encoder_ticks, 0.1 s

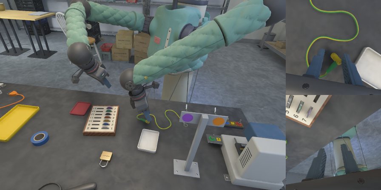R joints 107 6 -107 78 -45 95 -123, 724 163 138, -49 -7 -87, 15 -99 0, 31. L joints -46 135 28 113 115 -78 8, 649 388 47, -31 22 -93, 57 82 0, 36. Torso joints 509. Camera 1054 768 560, -56 -59 -58, -74 67 4
3264,2120,832,2933,1531,3131,653,31,1530,3586,2372,3329,3353,1160,2143,36,509

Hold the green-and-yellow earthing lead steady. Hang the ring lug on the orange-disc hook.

3264,2120,832,2932,1531,3132,653,31,1541,3585,2375,3328,3361,1148,2139,36,509
